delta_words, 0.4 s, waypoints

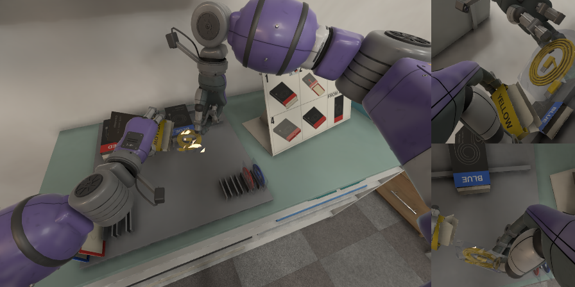R -40 309 315, -27 68 -68, 30 73 61, 4, tips 15 37 124, 25 54 125, 7 56 125, -10 43 55. L -162 342 324, -8 71 70, -18 68 -71, 82, tips 15 0 125, 23 -97 126, 6 -97 125, -10 -43 55. Base. Head -19 49. Camera 488, 0 76 65, 100 0 0

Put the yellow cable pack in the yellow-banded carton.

R left 13 down 3 away 7 tipaway 1 cw 2 tipright 3 close 4t503518493i497490496m499492497r500500500 L right 0 tipnear 1 close 15t499483500i500506501m500509500r500500500 B500501500 E500497
